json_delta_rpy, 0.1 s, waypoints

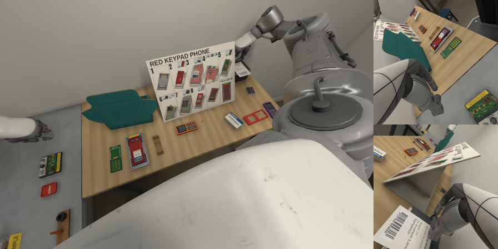R 603 -622 919, 10 1 -99, 17 98 3, 4, tips 17 36 123, 19 65 124, 7 47 74, -11 45 66. L 563 337 958, 29 19 -94, 16 96 24, 2, tips 17 -37 122, 19 -64 124, 7 -47 81, -11 -43 71. Base. Head -29 60. Camera 114 -33 1442, 43 -24 -87, -48 -87 0

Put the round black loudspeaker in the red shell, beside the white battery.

{"right": {"position": {"x": -73.7, "y": -17.9, "z": 8.1}, "rotation": {"roll": 0.4, "pitch": 0.8, "yaw": -0.5}, "grip": 0.00, "thumb": {"thumb_x": 0.4, "thumb_y": 4.1, "thumb_z": -1.8}, "index": {"index_x": 0.7, "index_y": -4.2, "index_z": -1.6}, "middle": {"middle_x": -0.1, "middle_y": -0.1, "middle_z": 0.7}, "ring": {"ring_x": 0.0, "ring_y": -0.5, "ring_z": 0.6}}, "left": {"position": {"x": -0.4, "y": 0.6, "z": 0.1}, "rotation": {"roll": 0.1, "pitch": 0.4, "yaw": 0.0}, "thumb": {"thumb_x": 0.5, "thumb_y": -0.8, "thumb_z": 0.0}, "index": {"index_x": 0.0, "index_y": 0.1, "index_z": -0.1}, "middle": {"middle_x": 0.0, "middle_y": -0.1, "middle_z": 0.2}, "ring": {"ring_x": 0.0, "ring_y": 0.0, "ring_z": -0.4}}, "head": {"pan": 0.2, "tilt": -0.1}}
